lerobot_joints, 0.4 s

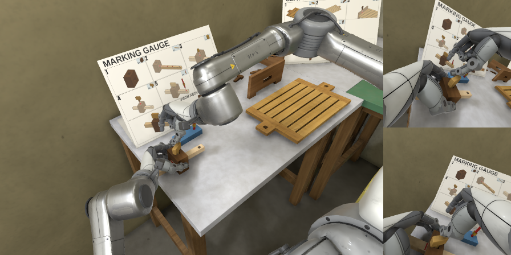R joints 101 19 -74 96 -133 78 -73, 568 219 99, 22 32 -92, 97 3 24, 23, tips 14 25 133, 16 81 135, 6 47 80, -11 43 71. L joints 7 49 6 119 -102 57 -133, 522 218 40, 8 -84 -54, -100 -9 0, 53, tips 13 -16 134, 25 -85 135, 7 -86 135, -11 -86 131. Torso joints 532. Camera 75 395 584, 66 -34 -67, -52 -85 -8
{"right_j1.pos": 101.2, "right_j2.pos": 19.2, "right_j3.pos": -74.3, "right_j4.pos": 96.2, "right_j5.pos": -132.6, "right_j6.pos": 78.2, "right_j7.pos": -73.3, "right_grip.pos": 22, "right_thumb_x.pos": 14.4, "right_thumb_y.pos": 24.9, "right_thumb_z.pos": 133.3, "right_index_x.pos": 16.5, "right_index_y.pos": 80.9, "right_index_z.pos": 135.3, "right_middle_x.pos": 6.3, "right_middle_y.pos": 47.1, "right_middle_z.pos": 79.7, "right_ring_x.pos": -10.7, "right_ring_y.pos": 43.4, "right_ring_z.pos": 71.0, "left_j1.pos": 6.8, "left_j2.pos": 48.6, "left_j3.pos": 5.5, "left_j4.pos": 118.6, "left_j5.pos": -101.7, "left_j6.pos": 57.4, "left_j7.pos": -132.7, "left_grip.pos": 51, "left_thumb_x.pos": 12.9, "left_thumb_y.pos": -15.9, "left_thumb_z.pos": 133.8, "left_index_x.pos": 25.3, "left_index_y.pos": -85.1, "left_index_z.pos": 135.3, "left_middle_x.pos": 6.7, "left_middle_y.pos": -85.7, "left_middle_z.pos": 135.3, "left_ring_x.pos": -10.9, "left_ring_y.pos": -86.1, "left_ring_z.pos": 131.3, "t1.pos": 532.1}

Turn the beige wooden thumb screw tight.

{"right_j1.pos": 101.2, "right_j2.pos": 19.4, "right_j3.pos": -73.7, "right_j4.pos": 101.3, "right_j5.pos": -132.9, "right_j6.pos": 81.8, "right_j7.pos": -70.5, "right_grip.pos": 26, "right_thumb_x.pos": 13.9, "right_thumb_y.pos": 20.6, "right_thumb_z.pos": 133.8, "right_index_x.pos": 16.7, "right_index_y.pos": 80.4, "right_index_z.pos": 135.6, "right_middle_x.pos": 6.2, "right_middle_y.pos": 47.3, "right_middle_z.pos": 79.1, "right_ring_x.pos": -10.7, "right_ring_y.pos": 43.0, "right_ring_z.pos": 70.8, "left_j1.pos": 6.5, "left_j2.pos": 48.5, "left_j3.pos": 5.6, "left_j4.pos": 118.4, "left_j5.pos": -101.6, "left_j6.pos": 57.3, "left_j7.pos": -133.0, "left_grip.pos": 37, "left_thumb_x.pos": 14.9, "left_thumb_y.pos": -66.0, "left_thumb_z.pos": 115.8, "left_index_x.pos": 23.4, "left_index_y.pos": -55.1, "left_index_z.pos": 128.2, "left_middle_x.pos": 6.5, "left_middle_y.pos": -69.1, "left_middle_z.pos": 131.2, "left_ring_x.pos": -11.2, "left_ring_y.pos": -78.6, "left_ring_z.pos": 130.5, "t1.pos": 530.5}
